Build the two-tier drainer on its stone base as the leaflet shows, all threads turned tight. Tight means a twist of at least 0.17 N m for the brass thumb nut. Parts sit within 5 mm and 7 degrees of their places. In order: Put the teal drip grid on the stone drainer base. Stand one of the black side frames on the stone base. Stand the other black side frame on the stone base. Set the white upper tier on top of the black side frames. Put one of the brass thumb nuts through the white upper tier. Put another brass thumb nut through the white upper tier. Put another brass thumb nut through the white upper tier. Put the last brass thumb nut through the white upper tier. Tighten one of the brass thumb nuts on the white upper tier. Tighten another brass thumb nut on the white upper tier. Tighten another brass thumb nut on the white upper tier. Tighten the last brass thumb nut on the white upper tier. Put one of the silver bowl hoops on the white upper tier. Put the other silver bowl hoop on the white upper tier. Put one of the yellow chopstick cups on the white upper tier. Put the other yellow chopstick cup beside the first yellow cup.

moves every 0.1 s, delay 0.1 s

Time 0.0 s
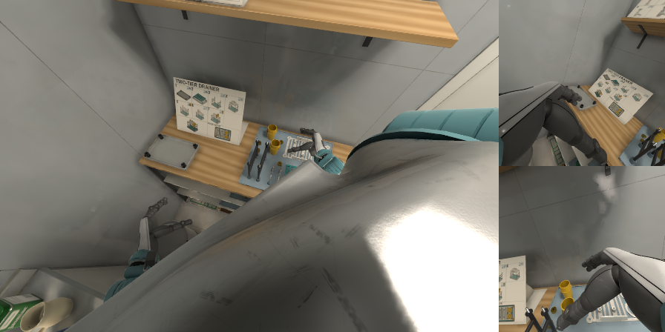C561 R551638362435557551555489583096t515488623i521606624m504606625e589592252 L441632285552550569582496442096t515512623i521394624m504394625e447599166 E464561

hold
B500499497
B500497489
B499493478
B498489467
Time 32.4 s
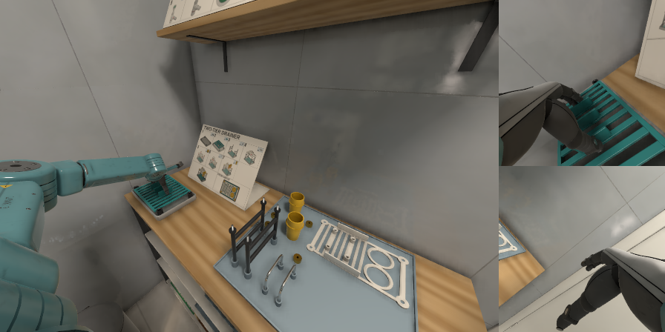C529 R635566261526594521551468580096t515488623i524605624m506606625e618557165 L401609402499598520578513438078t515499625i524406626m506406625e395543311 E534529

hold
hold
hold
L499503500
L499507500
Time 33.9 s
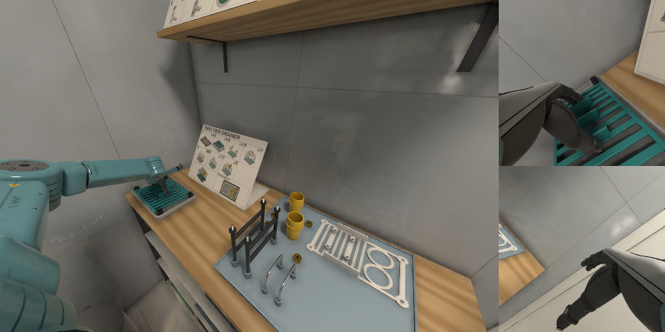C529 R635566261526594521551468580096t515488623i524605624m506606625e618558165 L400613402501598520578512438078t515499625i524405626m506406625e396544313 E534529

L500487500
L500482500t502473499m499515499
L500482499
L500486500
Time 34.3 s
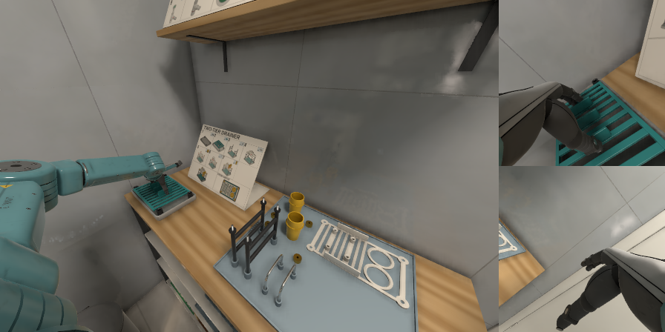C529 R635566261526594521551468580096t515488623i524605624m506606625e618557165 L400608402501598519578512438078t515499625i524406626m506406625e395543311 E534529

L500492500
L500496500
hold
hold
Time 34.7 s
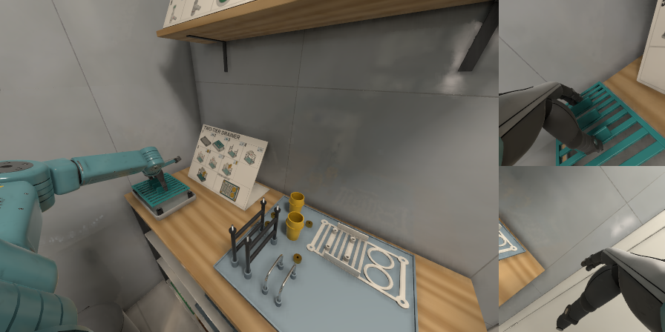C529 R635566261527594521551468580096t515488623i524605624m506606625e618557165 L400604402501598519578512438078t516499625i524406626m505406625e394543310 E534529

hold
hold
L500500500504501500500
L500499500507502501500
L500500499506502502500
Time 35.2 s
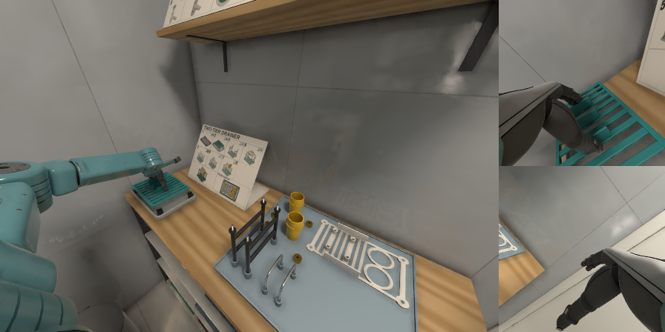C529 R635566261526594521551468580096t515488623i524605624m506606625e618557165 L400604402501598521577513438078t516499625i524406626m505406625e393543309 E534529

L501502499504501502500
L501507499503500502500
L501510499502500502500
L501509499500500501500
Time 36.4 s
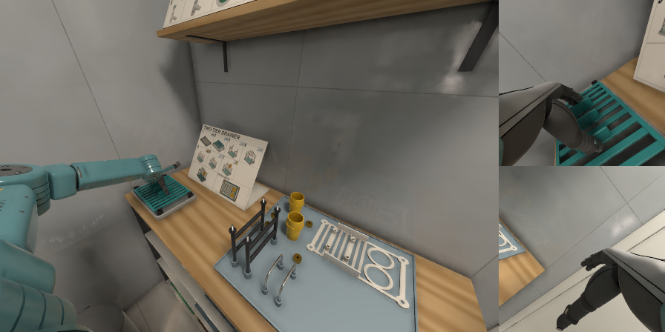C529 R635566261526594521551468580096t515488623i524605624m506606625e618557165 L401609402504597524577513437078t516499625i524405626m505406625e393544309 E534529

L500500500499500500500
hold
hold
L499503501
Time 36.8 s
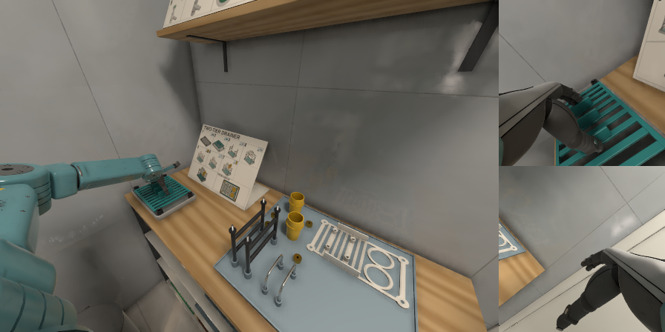C529 R635566261526594521551468580096t515488623i524605624m506606625e618557165 L401610402505597522577511437078t516499625i524405626m505406625e393544309 E534529

L499506501
L499508500
L500508500
L500507500
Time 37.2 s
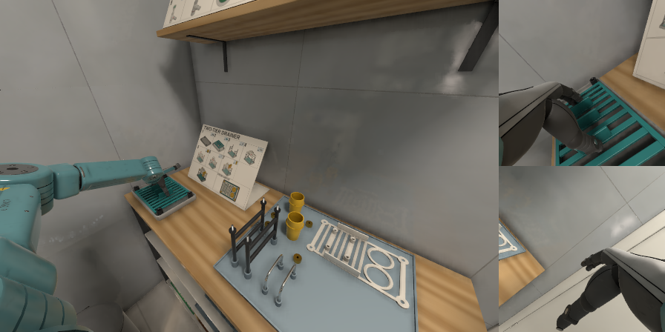C529 R635566261526594521551468580096t515488623i524605624m506606625e618557165 L400612402505597522577511437078t516499625i524405626m505406625e394544310 E534529

L500505500t500473499i500512501m500515499
L500503500
hold
hold
R500500500 Lt500487501i500506501m500508500
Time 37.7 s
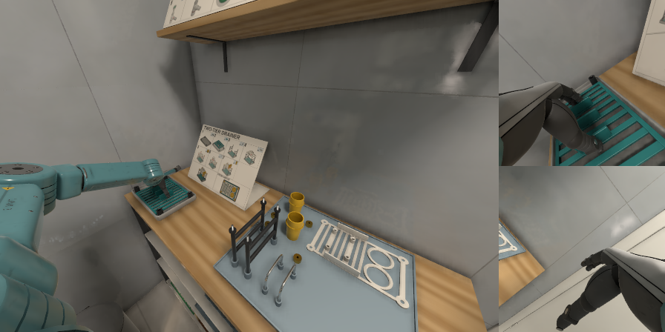C529 R635566261526594521551468580096t515488623i524605624m506606625e618557165 L400614402504597523577511437079t516499625i524405626m506406625e394544311 E534529

Lt499500500i499500500m500501500
Lt500501500i500499500m500499500
Lt500501500i500498500m500498500
Lt500501500i500498500m500498500
Lt500502500i500498500m500497500
Lt500509499i500493499m500492500
Lt500512498i500493499m500491500
Lt499513497i500494499
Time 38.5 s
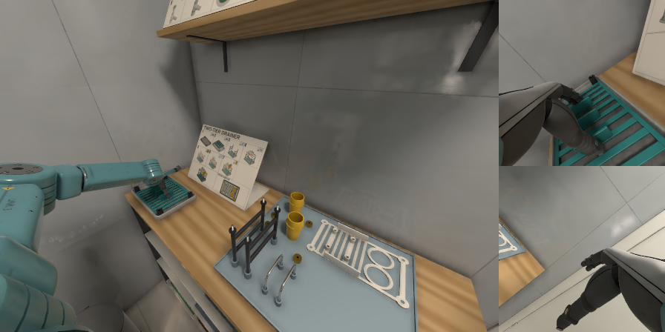C529 R635566261526594521551468580096t515488623i524605624m506606625e618557165 L400614402504597522577511437090t516504625i524398625m506399625e394544311 E534529

Lt499512496
Lt499509497
Lt499500500
Lt500497501
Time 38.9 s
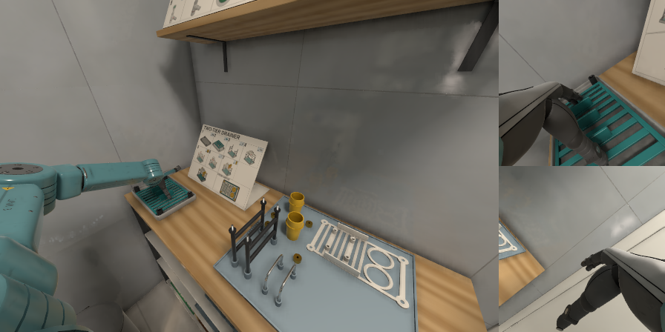C529 R635566261526594521551468580096t515488623i524605624m506606625e618557165 L400614402505597522577511437096t515516622i524394624m506394625e394544311 E534529

hold
hold
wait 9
L500498500
L500494500
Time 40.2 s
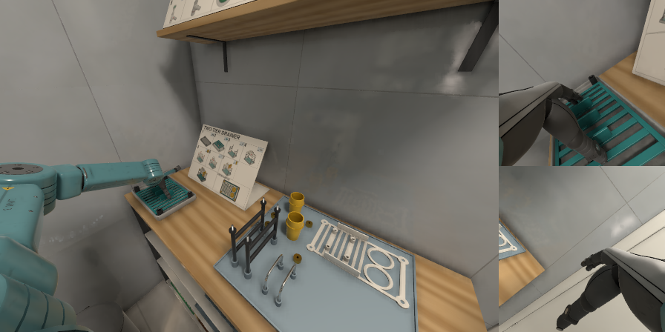C529 R635566261526594521551468580096t515488623i524605624m506606625e618557165 L400614402505597522577511437096t515512623i524394624m506394625e394544311 E534529

L500487500
L500479500
L500477500
L500484500
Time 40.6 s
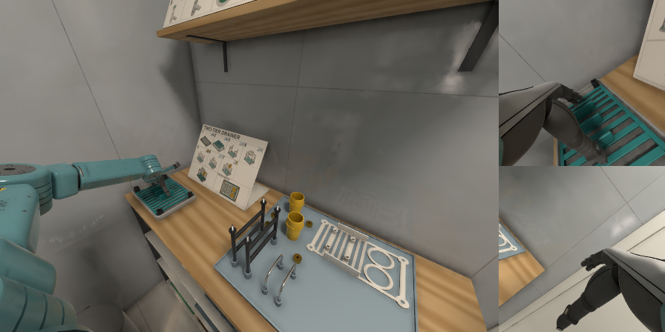C529 R635566261526594521551468580096t515488623i524605624m506606625e618557165 L401609402505597523577511437096t515512623i524394624m506394625e393544309 E534529

L500491500
hold
hold
hold
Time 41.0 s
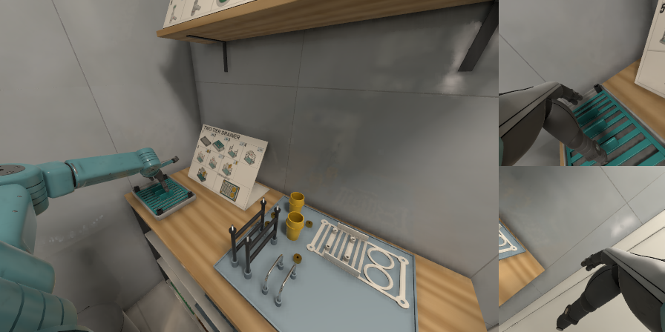C529 R635566261526594521551468580096t515488623i524605624m506606625e618557165 L400604402505597522577511437096t515512623i524394624m506394625e392544308 E534529

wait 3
L502499499500502500500t500491502i500504501m500504500
L506497497501505501500t500485502i500509501m500510500
L515491490502514504500t500483501i500512501m500512500
L524485484502523507500t500488500i500512500m500512500
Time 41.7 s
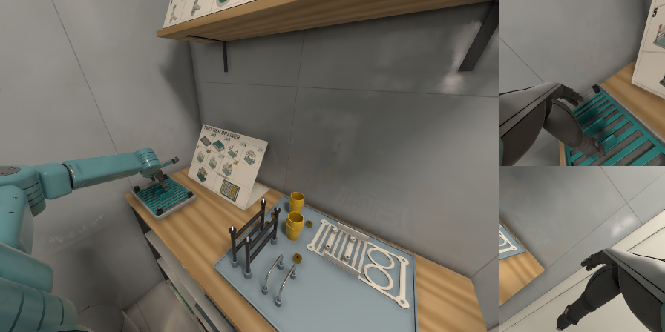C529 R635566261526594521551468580096t515488623i524605624m506606625e618557165 L402603401504597523573512433086t516502625i524401626m506401625e391544307 E534529

L531482478503529509500t500490500i500511500m501512500
L536481476503533511500t499488500i500511500m501512500
L538483474503534512500t500485500i500511500m500512500
L539484474503535512500t500488500i500511500m500512500e489507477
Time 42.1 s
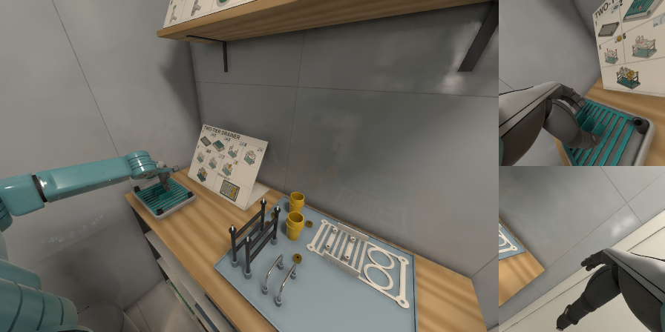C529 R635566261526594521551468580096t515488623i524605624m506606625e618557165 L414597393502597526541523412061t515490625i524414626m507414625e384546297 E534529

L540485473503535512500t500491500i500512500m500512500
L540486473503534512500t500501500i500501500m500501500
L539488473503534511500t501491498i499505499m500504499
L539488474502535511500t500498500i500505500m500504500
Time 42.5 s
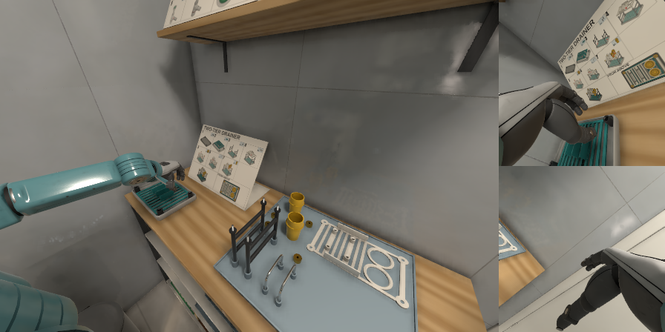C529 R635566261526594521551468580096t515488623i524605624m506606625e618557165 L433589381498595531482530406039t515479625i524425626m507425625e380548290 E534529

L539489473501535510500t500494499i500506499m500505499
L540489473501534509500t501487497i500509499m500508498e500498501
L540490474500534508500t500501500i500501500m500500501e504498505
L540491474499535508500t500494499i500503500m500503500e505497512
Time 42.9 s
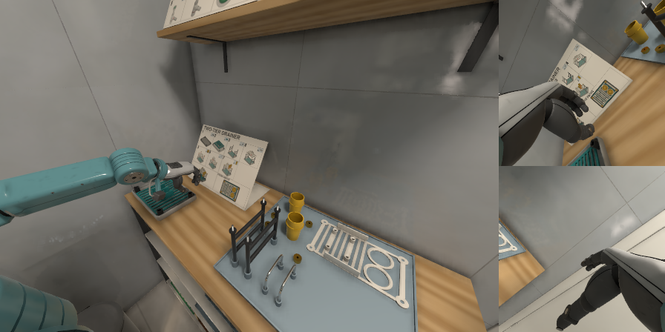C529 R635566261527594521551468580096t515488623i524605624m506606625e618558165 L449584369500594535436527428021t516469623i524433625m507432624e379547287 E534529

L540492474497536506500t499508502i500497501m500498502
L540492474496536505500m500499500
L540492475495536504500
L540493475494536503500
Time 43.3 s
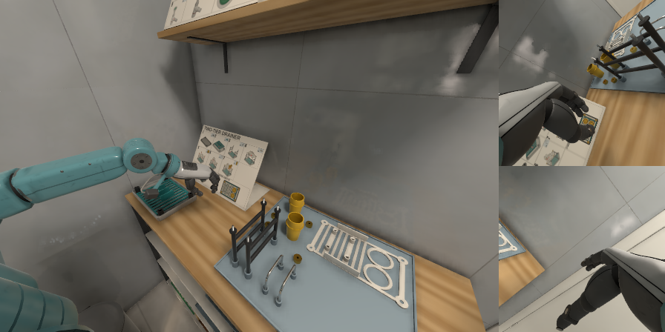C529 R636567261526594521551468580096t515488623i524605624m506606625e618558165 L467581358508595529406517470028t515474624i524431626m507431625e382545294 E534529

L539493475493536502500
L539494475491536501500
L539495476490536500500
L539497477490535500500
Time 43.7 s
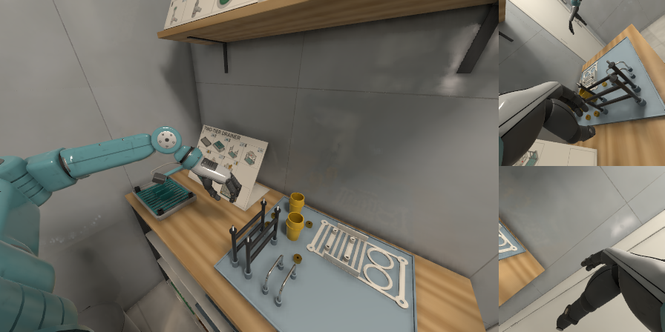C529 R636567261527594521551468580096t515488623i524605624m506606625e618558165 L484579347517598511403514520030t515475624i524431626m507430625e392541308 E534529

L536499479490532499500
L531502482490528499500
L521508488493520499500
L512513493496511499500
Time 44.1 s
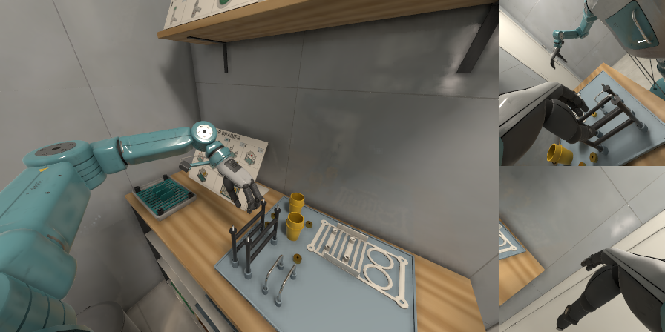C529 R636567261527594521551468580096t515488623i524605624m506606625e618558165 L497578339518598491419520555030t515475624i524431626m507430625e410539323 E534529

L504511497498504500500
L501506499
L500503500500500500500
L500501500
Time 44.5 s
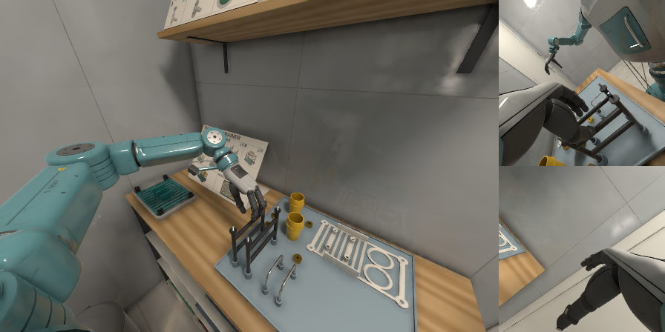C529 R636567261527594521551468580096t515488623i524605624m506606625e618558165 L500582336517597486425522562030t515475624i524431626m507430625e415541326 E534529

hold
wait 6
L500501500
L500503500
L500506499
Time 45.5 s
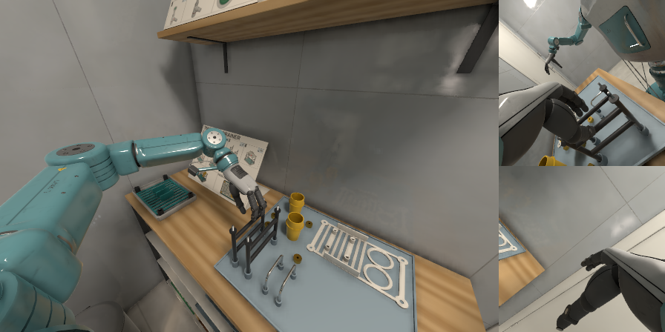C529 R636567261526594521551468580096t515488623i524605624m506606625e618558165 L500583336517597486425523562030t515475624i524431626m507430625e415541326 E534529

L500508499
L499511499
L499513499
L500515500
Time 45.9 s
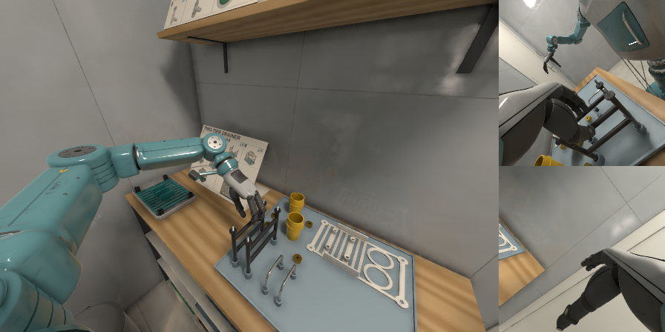C529 R636567261526594521551468580096t515488623i524605624m506606625e618558165 L500587336517597486425523562030t515475624i524431626m507430625e415542326 E534529

L500515500
L500511500
L500506500
L500503500
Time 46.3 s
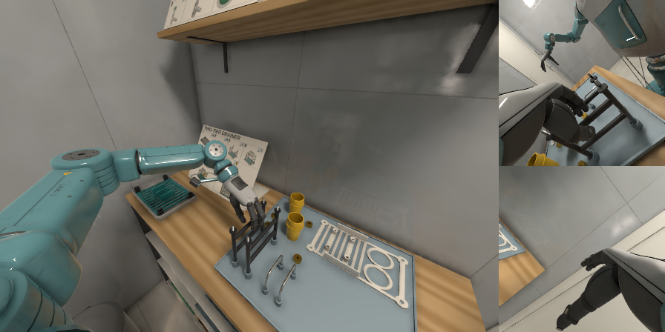C529 R636567261526594521551468580096t515488623i524605624m506606625e618558165 L500592336518597486425523562030t515475624i524431626m507430625e415544326 E534529

hold
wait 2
Lt500494500i500506500m500504500
hold
Lt500494500i500506500m500504500
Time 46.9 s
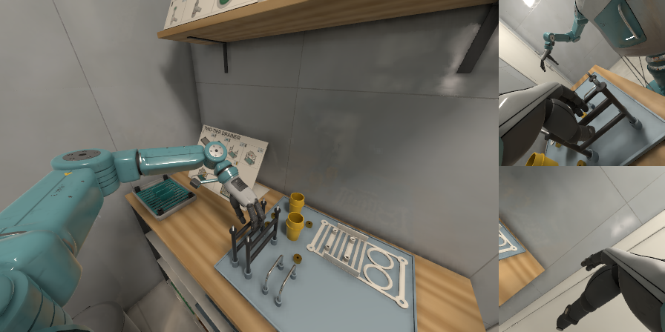C529 R636567261526594521551468580096t515488623i524605624m506606625e618558165 L500593336517597486425523562030t515475624i524431626m507430625e415544326 E534529

Lt500495500i500506500m500505500
Lt500496500i500506500
Lt500496500i500506500m500505500
Lt500495500i500507500m500505500
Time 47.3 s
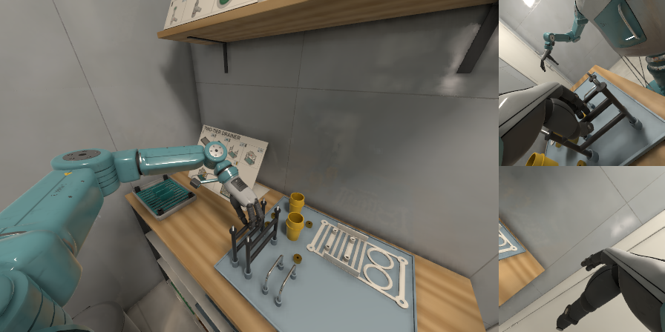C529 R636567261526594521551468580096t515488623i524605624m506606625e618558165 L500593336517597486425523562014t515468625i524440626m507437625e415544326 E534529

Lt500499500i500502499m500505500
Li500501499m500505500
Lt500500499m500505500
Lt500494498i499504499m500501499
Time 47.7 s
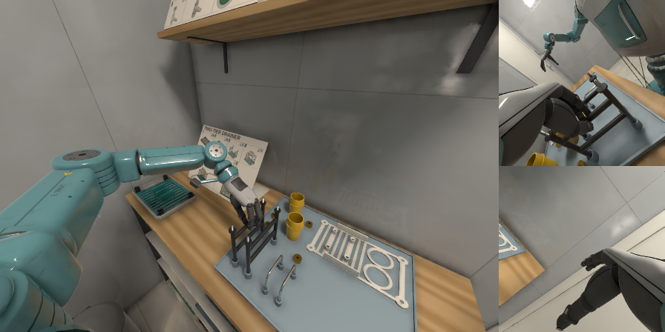C529 R636567261526594521551468580096t515488623i524605624m506606625e618558165 L500592336517597486425523562010t515467625i524442626m507442625e415544326 E534529

Lt501487496i499507498m499503498
Lt502480494i498510497m499506496
Lt502479493i498510496m499508496
Lt502481493i498511496
hold
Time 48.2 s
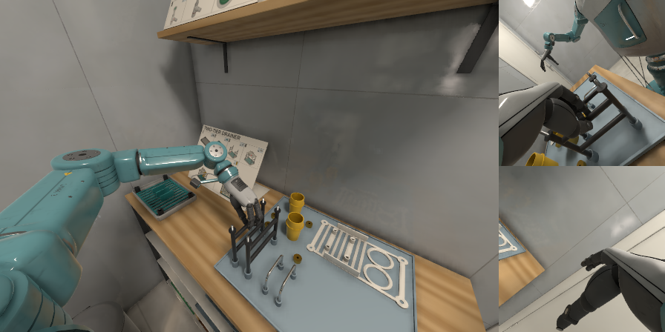C529 R636567261526594521551468580096t515488623i524605624m506606625e618558165 L500593336517597486425523562007t515465624i524443626m506443625e415544326 E534529

hold
L500498500i497511496e499495500
L500494500
L500484501
L500476502500499500500
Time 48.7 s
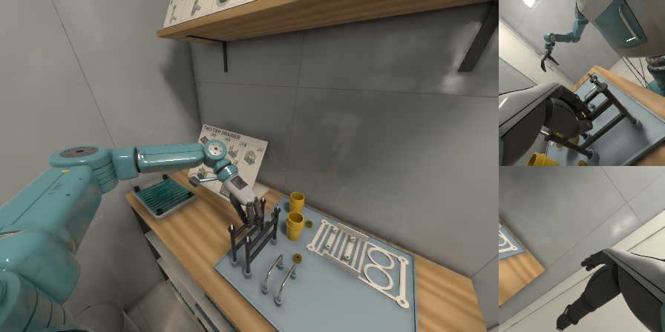C529 R635566261526594521551468580096t515488623i524605624m506606625e618557164 L500590336517597486425522562007t515465624i524443626m506443625e414542325 E534529

L500474509500493500500
L499477519500485500500
L497485531500474500500
L495491541500466500500
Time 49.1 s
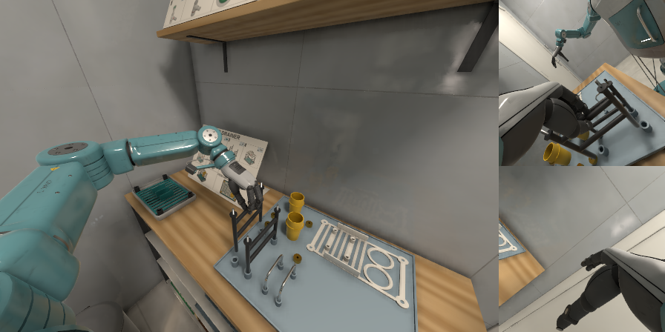C529 R635566261526594521551468580096t515488623i524605624m506606625e618557165 L499580341519597488416522550007t515465624i524443626m506443625e413540325 E534529

L492494546500462500500
L488494547501460500500e483495489
L484494546501459500500e483494488
L480494544501459500500
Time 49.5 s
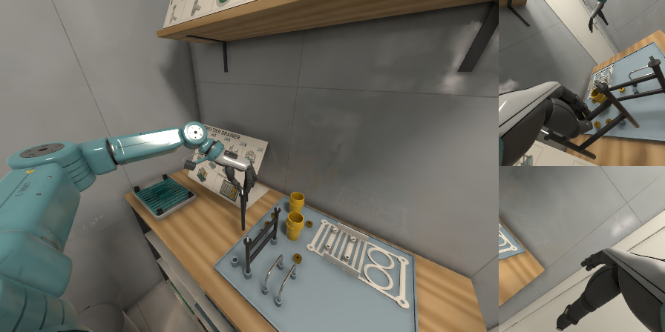C529 R635566261526594521551468580096t515488623i524605624m506606625e618557165 L495578361522598500402522497007t515465624i524443626m506443625e406539320 E534529

L475495541500460500500
L470496539500460500500
L466495535501460500500
L463495531501459500500
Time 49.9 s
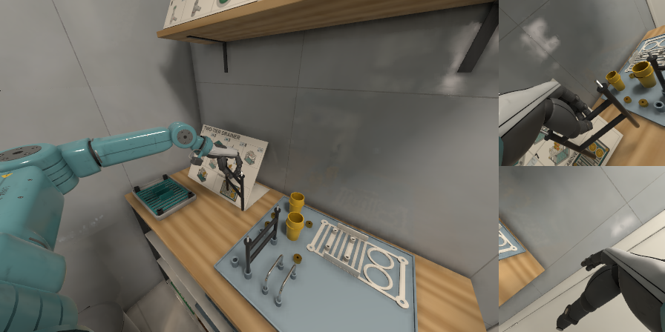C529 R635566261526594521551468580096t515488623i524605624m506606625e618558165 L486577377519598510417521449007t515465624i524444626m506443625e400538316 E534529

L459496526501459500500
L456497521501459500500
L453498515501459501500
L452498510500459501500
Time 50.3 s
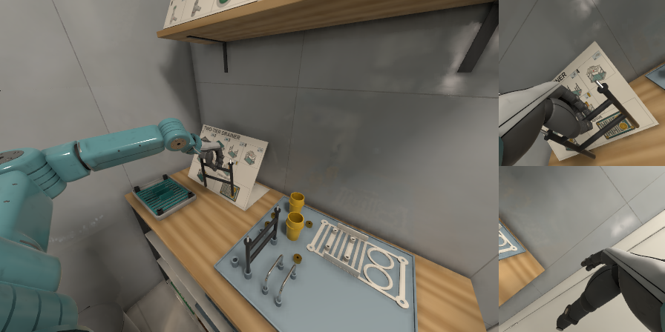C529 R635566261526594521551468580096t515488623i524605624m506606625e618557165 L469575389510598520459522412007t515465624i524444626m506443625e396539313 E534529

L451499505500459501500
L451500500500459501500
L451501494500460501500
L451501490500460501500
